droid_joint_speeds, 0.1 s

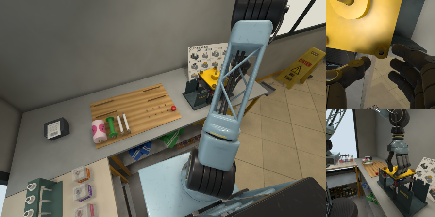R joints 34 38 -18 89 13 55 20, 559 -532 245, -1 0 -100, 22 -97 -1, 36, tips 0 -31 176, 30 29 178, 0 29 178, -30 28 178. Torso joints 546. Base. Head -19 53. Camera 10 179 889, 57 -20 -80, -33 -94 0

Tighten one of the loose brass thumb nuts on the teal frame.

[0.00, 0.00, 0.00, 0.00, 0.00, 0.00, 0.00, 0.76, 0.000, 0.000, 0.000, 0.000, 0.000, 0.000, 0.000, 0.000, 0.000, 0.000, 0.000, 0.000, 0.000, 0.000, 0.000, 0.00, 0.00, 0.00]
